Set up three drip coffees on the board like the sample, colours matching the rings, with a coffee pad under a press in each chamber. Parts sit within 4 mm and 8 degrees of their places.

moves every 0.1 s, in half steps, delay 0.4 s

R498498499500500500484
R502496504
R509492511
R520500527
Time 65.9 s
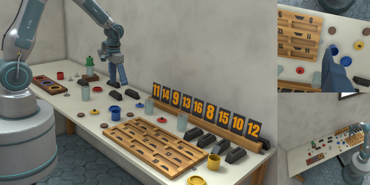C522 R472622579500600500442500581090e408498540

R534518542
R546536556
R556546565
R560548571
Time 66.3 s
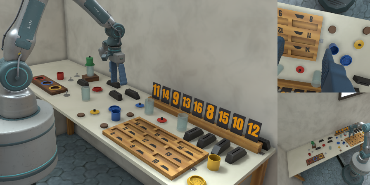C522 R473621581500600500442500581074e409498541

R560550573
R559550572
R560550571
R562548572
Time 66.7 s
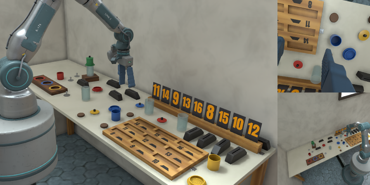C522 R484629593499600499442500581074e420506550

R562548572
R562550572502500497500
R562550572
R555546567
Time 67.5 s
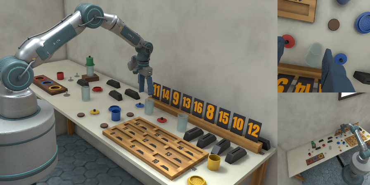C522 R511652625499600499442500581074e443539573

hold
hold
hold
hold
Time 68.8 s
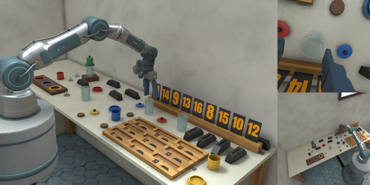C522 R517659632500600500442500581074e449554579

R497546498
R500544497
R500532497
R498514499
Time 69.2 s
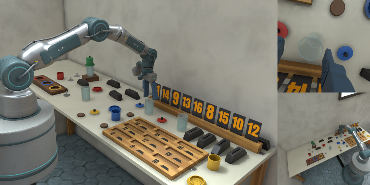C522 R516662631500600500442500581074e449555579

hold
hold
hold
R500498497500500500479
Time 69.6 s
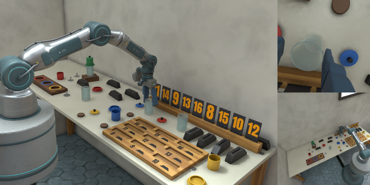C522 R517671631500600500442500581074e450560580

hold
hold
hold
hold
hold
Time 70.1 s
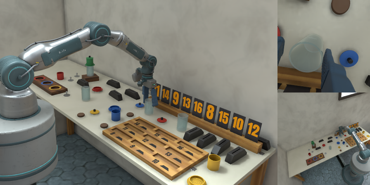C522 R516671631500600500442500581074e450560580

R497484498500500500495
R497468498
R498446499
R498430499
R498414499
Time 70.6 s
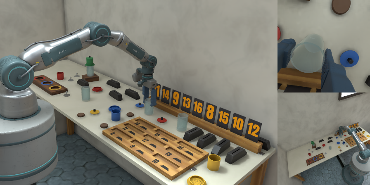C522 R517671631500600500442500581056e450560580

R497404498
R498400499
R498400499
R498406499
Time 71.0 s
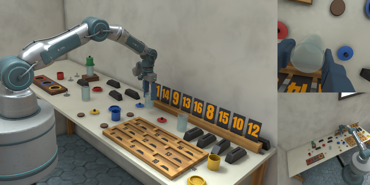C522 R516660631500600500442500581056e449554579

R498410499
R497426498
R498442496
R500468497
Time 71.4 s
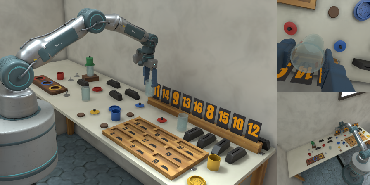C522 R516639631500600500442500581056e445545576

hold
hold
R497498498
B501500500
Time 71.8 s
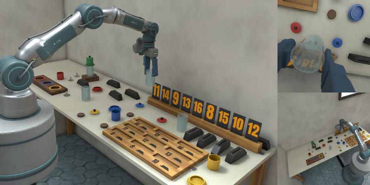C522 R516625631500600500442500581056e443540574

B508504500
B521510500
B535515500
B544519500
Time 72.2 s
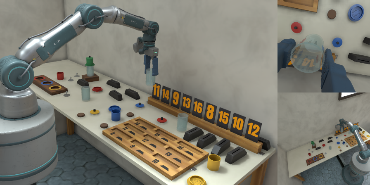C522 R517625631500600500442500581056e443540574

B546520499
B540518499
B529513500
B514506500
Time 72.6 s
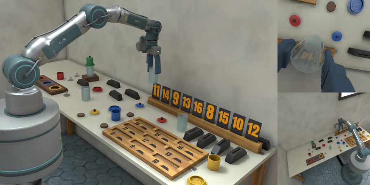C522 R522625641500600500442500581056e448540582

B503505500
B498511500
R497498500501500498500 B497521500
B497531500
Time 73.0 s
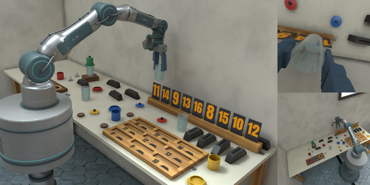C522 R531625656500600499442500581056e456539597

B496540500
B495548500
B494555500
B494561500
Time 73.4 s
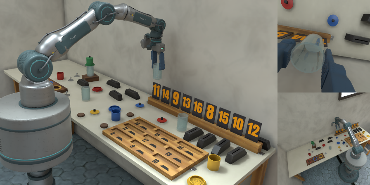C522 R527625659500600500442500582056e454539601

B494565500
B493568499
B493570499
B493569499
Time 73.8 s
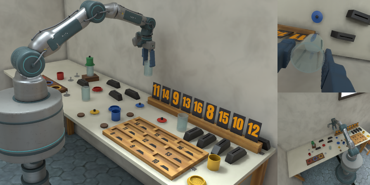C522 R512625676500600500442500581056e441539616

R458478507 B497576500
B498582491
B497571494
B494557501
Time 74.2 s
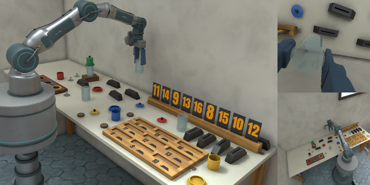C522 R498628695498600500443499582056e421539636

B493547502
B493539503
B494531502
B495522501
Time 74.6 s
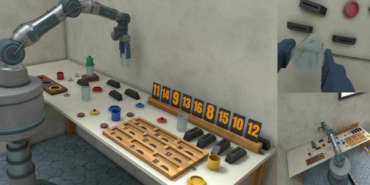C522 R476625719500600499443501582056e403539659

B497513501
hold
hold
hold
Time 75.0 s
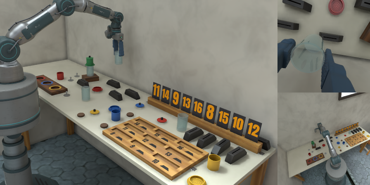C522 R464625731501600500442501582056e391539673

hold
hold
hold
hold
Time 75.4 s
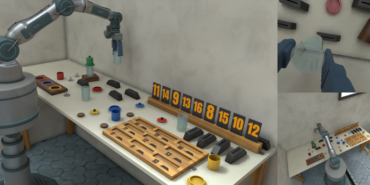C522 R462625733500600500442500582056e388539676

R494482498
R488468499
R466460503
R443466508
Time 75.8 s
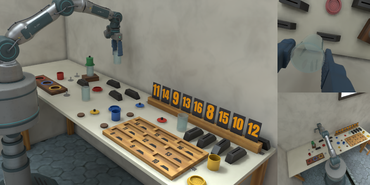C522 R462625733500600500442500582056e388539675

R417484512
R401504515
R395518516
R398524515
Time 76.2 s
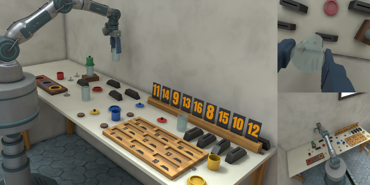C522 R458619733500600500442500582056e386535675

R398528515
R398528515
R398528515
R398528515
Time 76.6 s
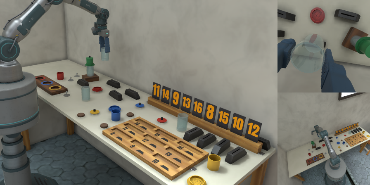C522 R437621737501600500442501582056e374524674

R399526514
R397526512
R397526512
R398528515
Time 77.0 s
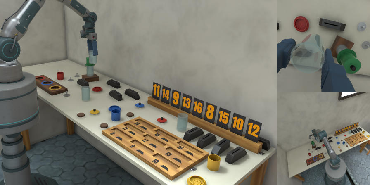C522 R416628741501600500442501582056e364518676

R398528515
R399528514
R399526514
R399526514
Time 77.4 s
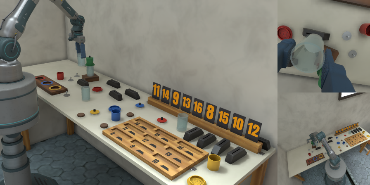C522 R394635744501600500442501582056e354514678

R399528514
R399528514
R399528514500500503500
R399528514
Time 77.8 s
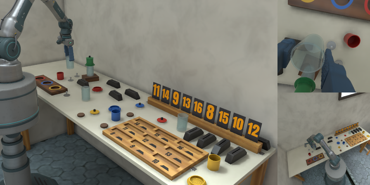C522 R372641748501600500442501582056e345514682

R398528515
R398526515
R399526514
R402528513
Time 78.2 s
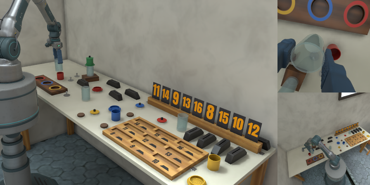C522 R351648752501600500442501582056e336515686

R413524511
R430522509
R455520505
R477520501
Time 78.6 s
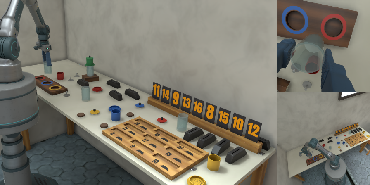C522 R329655756501600500442501582056e326518692

R493510500
hold
hold
hold
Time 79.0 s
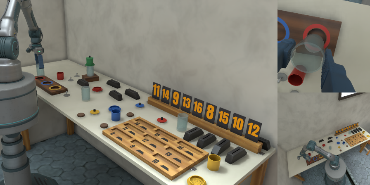C522 R316661758500600500442501582056e318522696

R494506491
R488516486
R488520489
R495518494
R500514497
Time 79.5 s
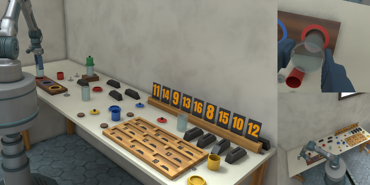C522 R316662758500600500442500582056e317523697

R501510498
R500506497
R500504497
hold
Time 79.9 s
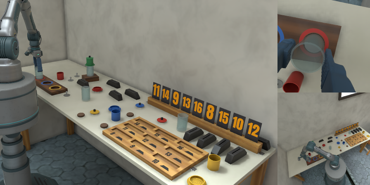C522 R314666756500600500442500582056e316525699

R500498497
hold
hold
R500498497500500500513
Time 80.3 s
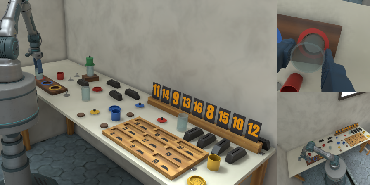C522 R314668756500600500442500582056e316527700

hold
hold
R500498497
hold
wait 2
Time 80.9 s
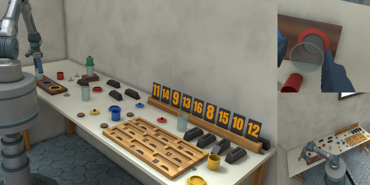C522 R314668756500600500442500582069e316527700

R497482500500500500505
R494466505
R495448504
R502440497
R522440479
R545448461
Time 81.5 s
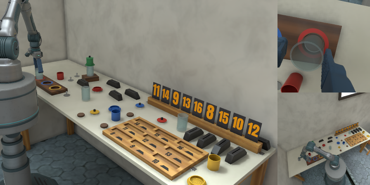C522 R314666757500600499442500582070e316526700

R567468445
R578486435
R583498432
R583502432
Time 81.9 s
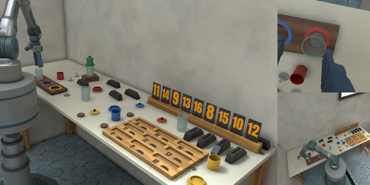C522 R316655755500600500442500582074e317520693

R582504430
R583502429
R583502429
R583502432
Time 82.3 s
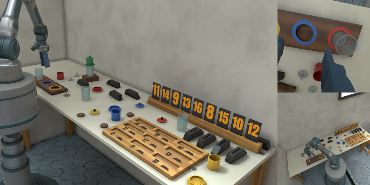C522 R333653742499600500442500582074e325512685

R583502432500500497500
R584502430
R584502430
R583502432
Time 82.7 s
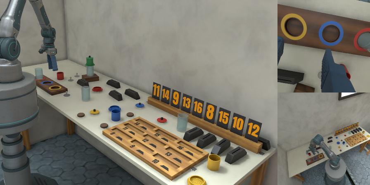C522 R350654727499600500442499582074e335509679

R582502430
R584502430
R584502430
R584502430
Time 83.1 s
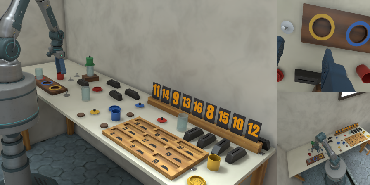C522 R368655713499600500442499582074e345507672

R584502430
R584502430
R583504432
R582504433
